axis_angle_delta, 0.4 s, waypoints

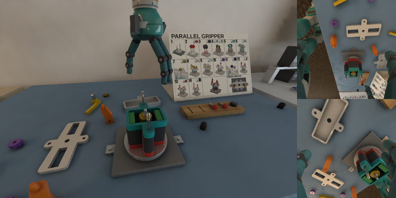R 506 -58 156, -1 0 -100, -72 -70 0, 120, tips 0 -69 145, 12 68 147, -12 68 147. L 344 254 225, 0 -30 -95, 100 -7 3, 126, tips 0 75 145, 12 -74 147, -12 -74 147. Base. Head -9 30. Camera 197 -15 251, 85 -14 -51, -16 -99 0

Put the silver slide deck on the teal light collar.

right position: 5.9 -0.8 -4.3; rotation: -0.01 -0.01 -1.00 26.6; gripper: 12.0; thumb: 0.0 0.0 0.0; index: 0.0 0.0 0.0; middle: 0.0 0.0 0.0
left position: 0.0 0.0 0.0
base: 0.0 0.0 0.0
head: 0.1 0.0
